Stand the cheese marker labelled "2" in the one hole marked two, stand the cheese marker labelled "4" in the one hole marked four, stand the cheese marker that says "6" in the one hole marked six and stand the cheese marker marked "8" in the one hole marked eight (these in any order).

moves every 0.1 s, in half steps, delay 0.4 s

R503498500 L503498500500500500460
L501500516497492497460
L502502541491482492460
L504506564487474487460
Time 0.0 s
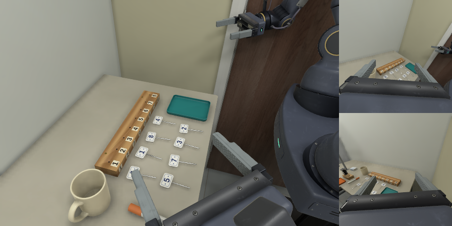C541 R551570445404515476476499597110e628488442 L505560296460517590589486543110e573491269

L506514574487470484460
L506526576489468480460
R501500499 L506536576487470476462
L506544576487472473500
L504550572489476472500
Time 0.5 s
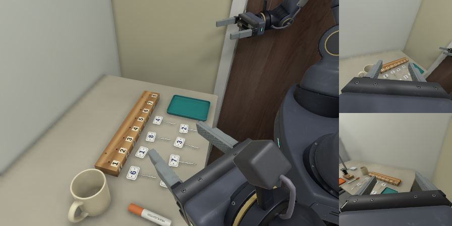C541 R551570445404515476476499597110e628488442 L505561305449525582582484555066e579486274

L504556572490478468500
L503556568489482466500
L502556564487484465500
L502558561487488465500
L502558558486490463500
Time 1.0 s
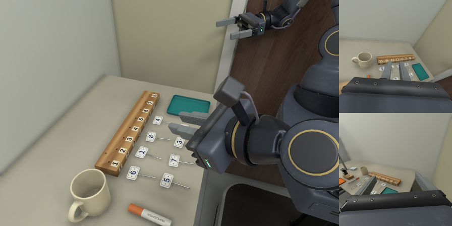C541 R551570445404515476476499597110e628488442 L505572325439546564560475576021e588483280

L502558555484492465500e411534482
L497554551484494465500e401550472
R501498499 L494552545484494465500e394560476
L500552545486496463500
L496550541484496465500
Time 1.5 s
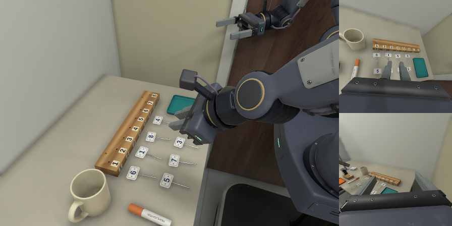C541 R551570445404515476476499597110e628488442 L506587342451571551541468585021e575486278

L497548540481498465500
L496546538481500465500
L494546534483500466500
L493546533481500465500
L492544531480500466500
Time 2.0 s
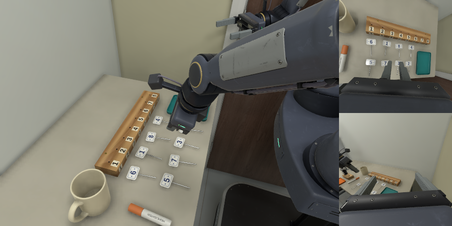C541 R551570445404515476476499597110e628488442 L504601354476589537527469591021e549500275

L492542531480502466500
L492540528480502466500
L490540527480502466500
L489540525479502468500
L487538524479502470500
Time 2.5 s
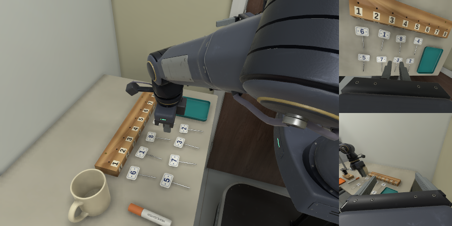C541 R551570445404515476476499597110e628488442 L502613363506598521518478596021e528517286

L487536524477502469500
L486534523479502470500
L486532520484502476500
L487530516491500486500
L490522510494500494500
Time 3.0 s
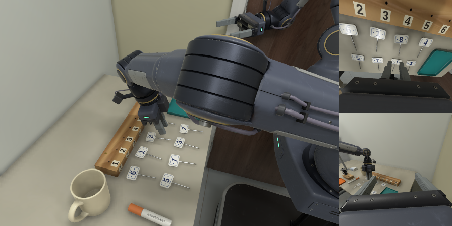C541 R551570445404515476476499597110e628488442 L499624370535594502516492598021e516536305

hold
hold
hold
hold
hold
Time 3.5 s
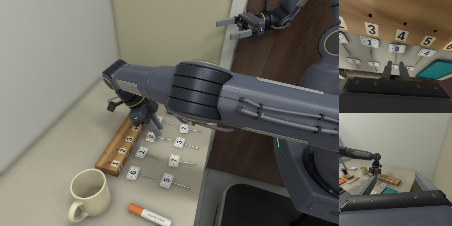C541 R551570445404515476476499597110e628488442 L496632375550586492516500599021e514553323

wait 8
L499512499
L497524500501500499500
L500530500
L501526499
L501518499
L501512499
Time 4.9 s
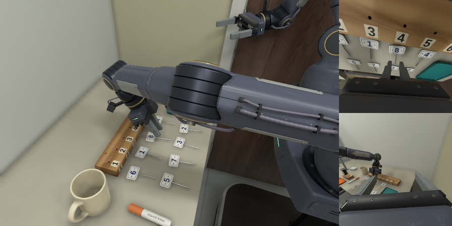C541 R551570445404515476476499597110e628488442 L495633375549587492516500599021e514554323

hold
hold
L501498499500500500480
hold
hold
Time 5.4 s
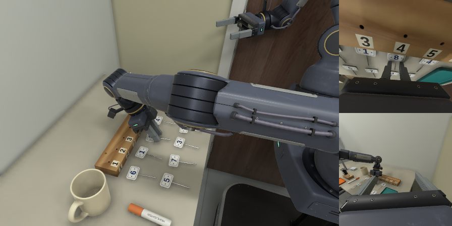C541 R551570445404515476476499597110e628488442 L495639375550586492516500599021e514558325

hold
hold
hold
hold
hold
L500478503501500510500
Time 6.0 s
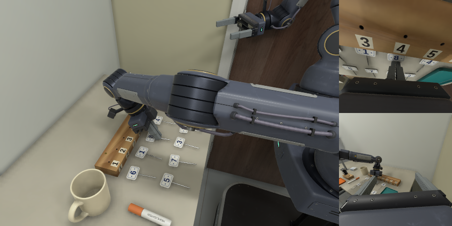C541 R551570445404515476476499597110e628488442 L495639375550586492516500599002e514559325

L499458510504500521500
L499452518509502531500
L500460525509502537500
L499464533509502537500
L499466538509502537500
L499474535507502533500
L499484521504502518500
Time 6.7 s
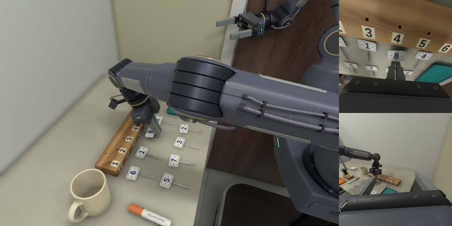C541 R551570445404515476476499597110e628488442 L495632377538592495517499599003e515549321

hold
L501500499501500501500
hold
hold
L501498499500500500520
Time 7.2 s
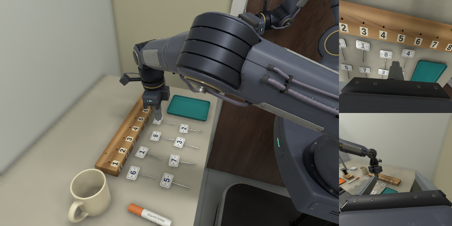C541 R551570445404515476476499597110e628488442 L494625386511599500519498598000e518535320

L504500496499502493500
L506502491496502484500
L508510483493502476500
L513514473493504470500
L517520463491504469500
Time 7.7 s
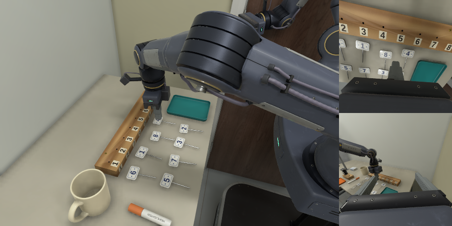C541 R551570445404515476476499597110e628488442 L495625386510599501519498598000e518535320

L518520462493504470500
L515516467493504473500
L511510477493504476500
L507506487494502483500
L504502493497502489500
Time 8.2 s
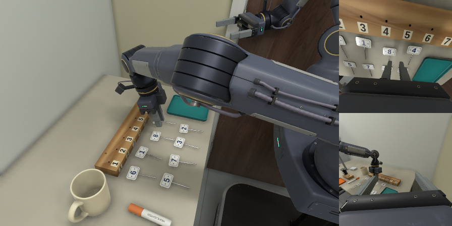C541 R551570445404515476476499597110e628488442 L497628381530595494521499598020e516543321

L501500496499500493500
hold
L501498499500500500500
L501498499
hold
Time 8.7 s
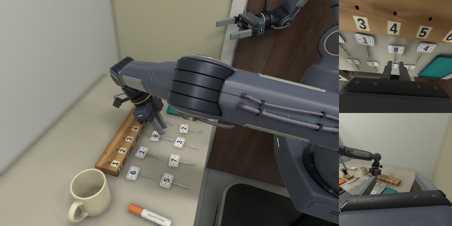C541 R551570445404515476476499597110e628488442 L499631376547587489524500597020e515551324

hold
hold
L503512497
L503526497500502500500
L503532497
L503528497
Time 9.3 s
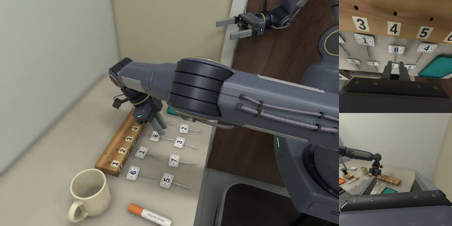C541 R551570445404515476476499597110e628488442 L499631376548587488524500597020e515552324

L500520497
L500512497
L501506499
hold
L501500499500500500480
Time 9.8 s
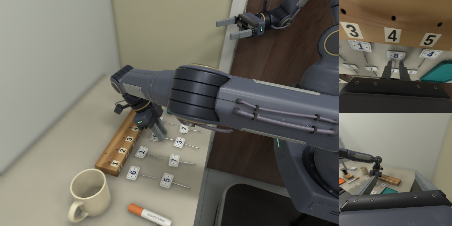C541 R551570445404515476476499597110e628488442 L499638376549587488525500597020e515556325

hold
hold
hold
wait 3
L503500497
hold
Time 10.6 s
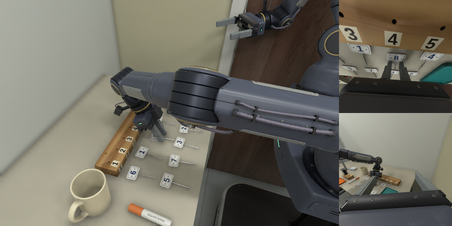C541 R551570445404515476476499597110e628488442 L499639376549587488525500597019e515557325

hold
L501480504501500510500
L500460511506500520500
L497450520509500531500
L496458524510500535500
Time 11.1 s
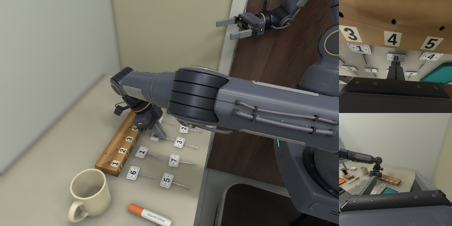C541 R551570445404515476476499597110e628488442 L499639376548587488525500597001e515557325

L496462533510500538500
L496466538510500538500
L493468544510502538500
L492470548510502538500
L493474552510500538500
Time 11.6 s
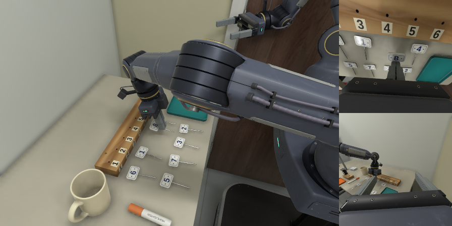C541 R551570445404515476476499597110e628488442 L498630380528596493525500597001e516544321

L492476554511500540500
L490478558511502540500
L487480558510502538500
L487484558510500538500
L486484559511500540500
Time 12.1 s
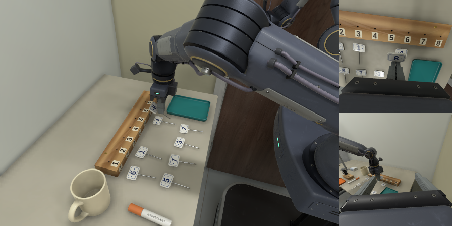C541 R551570445404515476476499597110e628488442 L496623393493600502525500597001e521530324

L487488558511500540500
L486490557511500540500
L485494552510502541500
L483496548509502540500
L483498542510500538500
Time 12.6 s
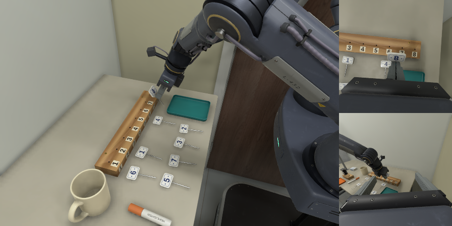C541 R551570445404515476476499597110e628488442 L493618409460591511526499596001e528522336

L483502540510500538500
L483504534511500540500
L483506528511500537500
L482508518509500528500
L484510513504500518500
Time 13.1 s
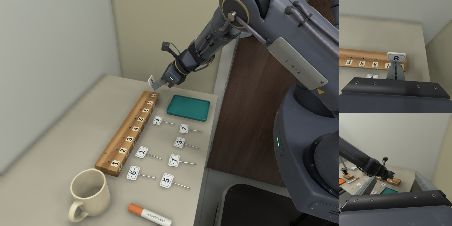C541 R551570445404515476476499597110e628488442 L489618422432571519527500596001e537523352

L490506504
hold
hold
hold
hold
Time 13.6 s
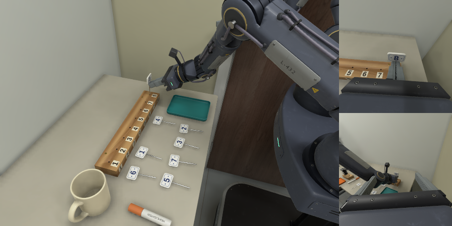C541 R551570445404515476476499597110e628488442 L484620429417551523527501596001e542531363

hold
L501498496
hold
hold
L503498497
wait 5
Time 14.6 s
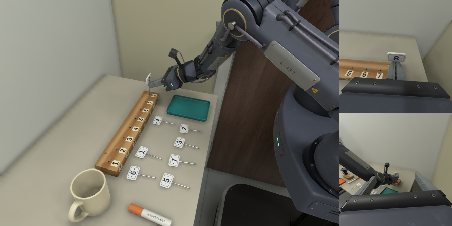C541 R551570445404515476476499597110e628488442 L484620428417551523527501596001e542532363

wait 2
L501500499
L501504499
L503504500
L503504500
L501504499
L501504499
L500504497
L501504499
L500506497
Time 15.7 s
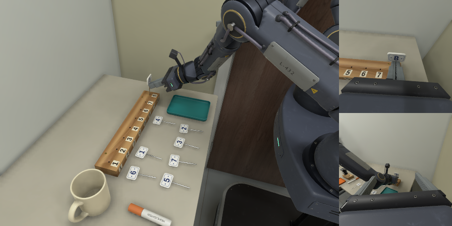C541 R551570445404515476476499597110e628488442 L485621429417551523527501596001e542533364

L501510499
L500510497
L500510497
L500508497
L501510499
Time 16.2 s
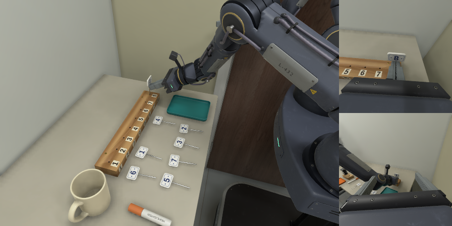C541 R551570445404515476476499597110e628488442 L485623429417551523527501596001e542534364

L501508499
L501506499501502501500
hold
hold
hold
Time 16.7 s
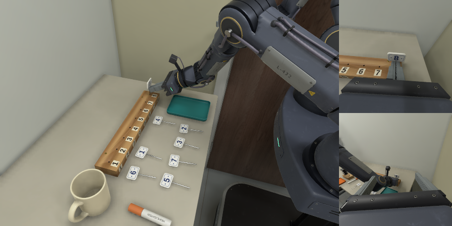C541 R551570445404515476476499597110e628488442 L485626429417551523527501596001e542536365

hold
hold
L501498499500500500500
hold
hold
L501498499500500500518
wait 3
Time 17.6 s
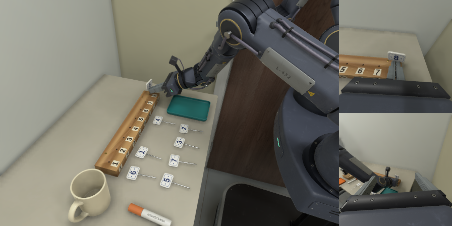C541 R551570445404515476476499597110e628488442 L485627429417550524528501596002e542537366

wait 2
L510498493499500496500
L530498484497500486500
L542496474494498477500
L542496469491498469500
L534496466491500463500
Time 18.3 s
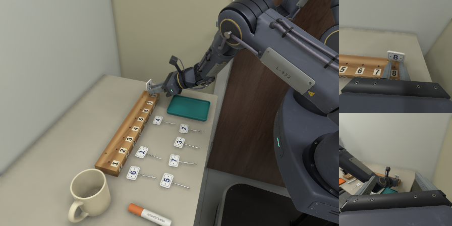C541 R551570445404515476476499597110e628488442 L485627429417550524528501596020e542537366

L527494465490500462500
L524494462489500460500
L523496463490500459500
L520494460491498460500
L515496459490498462500
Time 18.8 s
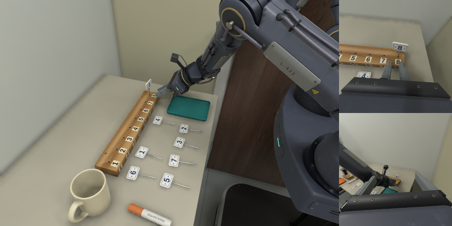C541 R551570445404515476476499597110e628488442 L493627423429568520527500596020e539529359

L511496458490500462500
L511498458490500462500
L507498459490500462500
L508500460489500460500
L504504462489500460500
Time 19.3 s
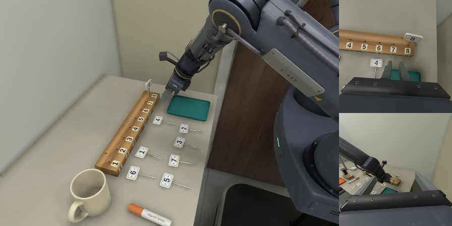C541 R551570445404515476476499597110e628488442 L498626414457589512527500596020e531525345

L504506465490500462500
L503508469490498462500
L503510472490498462500
L501514476489500463500
L501516482490500465500
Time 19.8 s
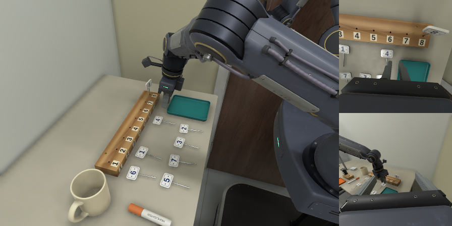C541 R551570445404515476476499597110e628488442 L500626403491600503527500596020e523532334

L501516487491500469500
L501516490493500476500
L503514494496500484500
hold
hold
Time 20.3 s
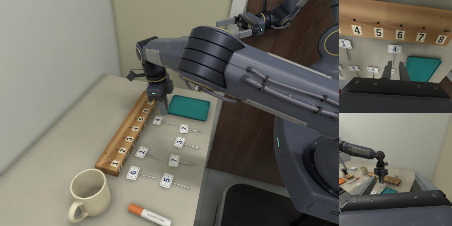C541 R551570445404515476476499597110e628488442 L500629397524597493526500597020e519545335

hold
hold
hold
L500512497
L501526499
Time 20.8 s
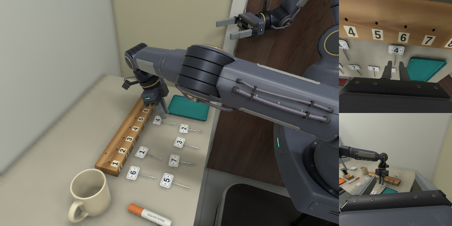C541 R551570445404515476476499597110e628488442 L500632396536593490526500597020e519553338

L501530499501500499500
L501524499
L500518497
L503512497
L500506497
hold
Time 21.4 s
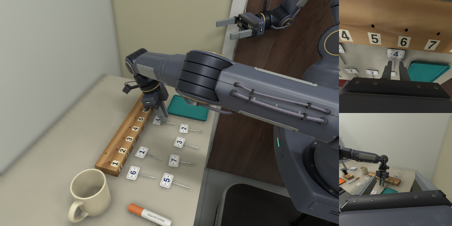C541 R551570445404515476476499597110e628488442 L500637396537593490526500597020e519556339

L500500497
L501500499500500500480
hold
hold
hold
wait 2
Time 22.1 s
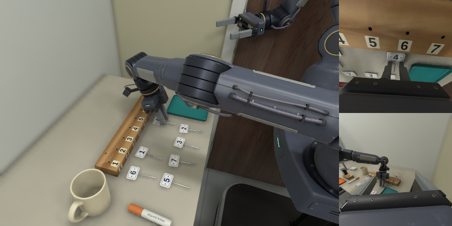C541 R551570445404515476476499597110e628488442 L500639396537592490526500597020e519558340

hold
hold
L499480496503500511500
L496460496504500521500
L490450493507500530500
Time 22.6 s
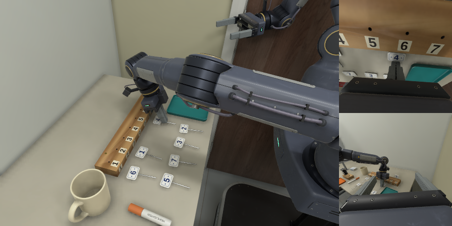C541 R551570445404515476476499597110e628488442 L500639396537592490526500597001e519558340

L490456490510500535500
L486462486511500537500
L483466483511502537500
L480468480510502538500
L479472479510500538500
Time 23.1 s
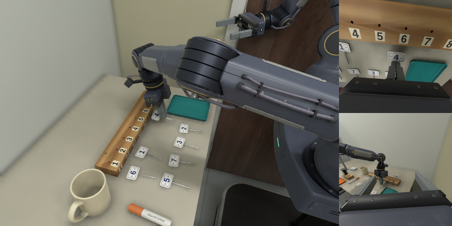C541 R551570445404515476476499597110e628488442 L499632395521598494526500597002e518548334

L477474480510500538500
L474476480510500538500
L473478479510500538500
L472480477510500538500
L472482477510502538500
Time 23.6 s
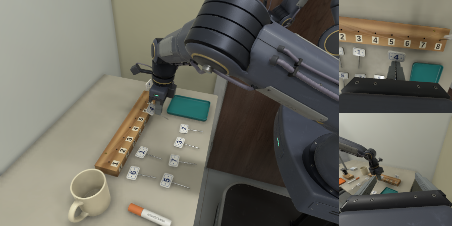C541 R551570445404515476476499597110e628488442 L494624391487599504526500596002e521529324

L470486479510502538500
L470488479511500540500
L469490480511500540500
L470494482510500538500
L470498485510500538500
